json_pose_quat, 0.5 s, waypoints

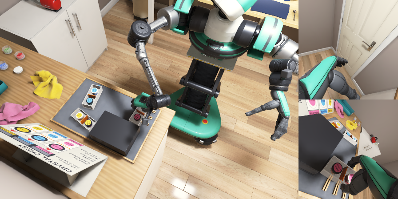R 534 -201 70, -14 -1 -99, -8 -100 2, 53, tips 15 13 125, 23 81 125, 7 81 125, -10 43 56, -22 42 51. L 499 280 294, 66 -37 -65, -36 -92 17, 96, tips 15 12 123, 21 -106 124, 4 -106 125, -13 -107 122, -28 -104 102. Base. Camera 963 56 976, -47 -24 -85, -45 89 0
{"right": {"position": [0.534, -0.201, 0.070], "rotation": [0.006, 0.997, -0.041, -0.068], "gripper": 0.053, "thumb": [0.015, 0.013, 0.125], "index": [0.023, 0.081, 0.125], "middle": [0.007, 0.081, 0.125], "ring": [-0.010, 0.043, 0.056], "little": [-0.022, 0.042, 0.051]}, "left": {"position": [0.499, 0.280, 0.294], "rotation": [0.151, 0.899, -0.133, 0.390], "gripper": 0.096, "thumb": [0.015, 0.012, 0.123], "index": [0.021, -0.106, 0.124], "middle": [0.004, -0.106, 0.125], "ring": [-0.013, -0.107, 0.122], "little": [-0.028, -0.104, 0.102]}, "base": [0.000, 0.000, 0.000]}

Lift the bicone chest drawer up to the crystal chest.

{"right": {"position": [0.546, -0.195, 0.079], "rotation": [0.009, 0.997, -0.036, -0.068], "gripper": 0.038, "thumb": [0.016, 0.028, 0.123], "index": [0.023, 0.073, 0.125], "middle": [0.007, 0.073, 0.124], "little": [-0.021, 0.042, 0.051]}}
